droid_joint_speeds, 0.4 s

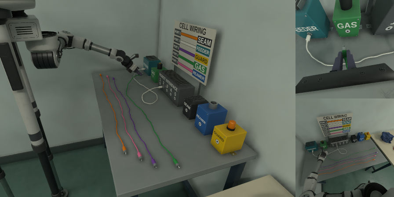R joints -71 94 108 100 123 35 -49, 863 197 71, 70 -1 -71, -2 -100 0, 13. Torso joints 690. Base. Camera 190 -971 583, 48 74 -48, 85 -53 3

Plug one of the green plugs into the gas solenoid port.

[0.26, 0.00, 0.15, -0.44, -0.77, -0.39, 0.94, 1.00, -0.001, 0.000, 0.000, 0.000]
